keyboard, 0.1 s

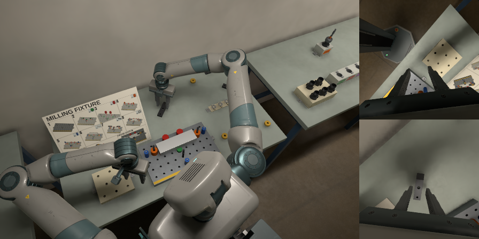R -52 1089 811, 1 100 0, 95 -1 -33, 45. L -147 978 348, 0 100 0, -97 0 24, 60. Base. Camera 1136, 3 83 55, 100 -4 0

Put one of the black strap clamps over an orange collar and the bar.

-
